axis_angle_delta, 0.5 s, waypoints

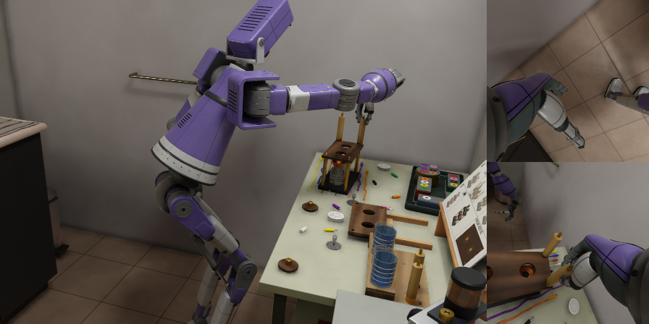R 634 -36 1014, 0 0 -100, -9 100 0, 17, tips 15 30 124, 25 62 126, 6 61 125, -10 40 63. L 17 365 485, -53 -61 -59, -30 -52 80, 96, tips 15 12 123, 21 -106 124, 4 -106 125, -13 -107 122. Base. Camera -553 -1482 1512, 38 85 -37, 92 -39 5

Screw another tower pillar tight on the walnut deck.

right position: 0.0 0.0 0.0; rotation: 0.00 0.00 -1.00 35.9; gripper: 0.2; thumb: 0.2 1.9 -0.5; index: -0.2 -1.1 -0.4; middle: -0.1 -0.8 -0.3; ring: 0.0 0.0 -0.5
base: 0.0 0.0 0.0
